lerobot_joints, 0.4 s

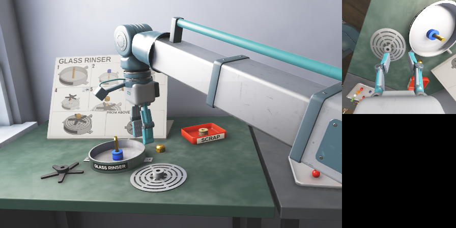R joints 10 105 139 139 0 -104 -78, 754 -124 103, 0 0 -100, 93 -37 0, 46. Torso joints 514. Base. Camera 270 370 362, 59 -75 -29, -79 -61 -6
{"j1.pos": 10.0, "j2.pos": 104.6, "j3.pos": 139.4, "j4.pos": 138.9, "j5.pos": 0.0, "j6.pos": -104.5, "j7.pos": -78.1, "grip.pos": 48, "t1.pos": 514.4, "forward.pos": 0.0, "left.pos": 0.0, "turn_left.pos": 0.0}

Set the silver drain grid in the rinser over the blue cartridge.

{"j1.pos": 10.4, "j2.pos": 100.9, "j3.pos": 112.1, "j4.pos": 111.6, "j5.pos": 0.0, "j6.pos": -101.0, "j7.pos": -78.5, "grip.pos": 48, "t1.pos": 514.4, "forward.pos": 0.0, "left.pos": 0.0, "turn_left.pos": 0.0}
